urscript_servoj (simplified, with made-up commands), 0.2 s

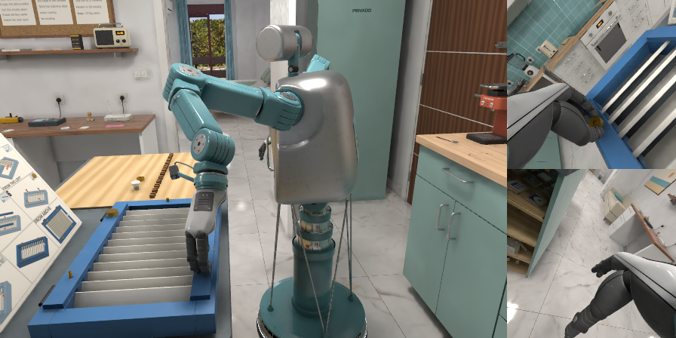R joints 27 111 -79 142 -10 -33 102, 261 -395 796, -8 0 -100, 100 0 -8, 96, tips 15 -12 123, 21 106 124, 4 106 125. L joints 125 35 95 102 -78 -39 -48, 128 750 949, 1 0 -100, 23 -97 0, 17, tips 15 -30 124, 21 -64 125, 3 -61 125. Torso joints 249. Base. Camera -139 1286 1340, 27 -90 -33, -96 -28 -2
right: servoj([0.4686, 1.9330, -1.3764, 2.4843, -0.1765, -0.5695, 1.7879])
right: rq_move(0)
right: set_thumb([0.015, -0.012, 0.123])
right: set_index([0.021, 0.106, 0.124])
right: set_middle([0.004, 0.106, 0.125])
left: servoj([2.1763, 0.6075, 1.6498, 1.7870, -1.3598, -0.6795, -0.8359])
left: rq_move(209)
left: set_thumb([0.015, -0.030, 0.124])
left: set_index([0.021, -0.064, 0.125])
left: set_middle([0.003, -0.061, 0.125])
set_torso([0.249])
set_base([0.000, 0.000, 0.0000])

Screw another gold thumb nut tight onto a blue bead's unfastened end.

right: servoj([0.4685, 1.9335, -1.3772, 2.4862, -0.1774, -0.5715, 1.7880])
left: servoj([2.2411, 0.7025, 1.5980, 1.7752, -1.1991, -0.9040, -1.3469])
left: rq_move(248)
left: set_thumb([0.017, -0.051, 0.118])
left: set_index([0.020, -0.050, 0.121])
left: set_middle([0.004, -0.056, 0.122])
set_base([0.000, 0.000, -0.0001])
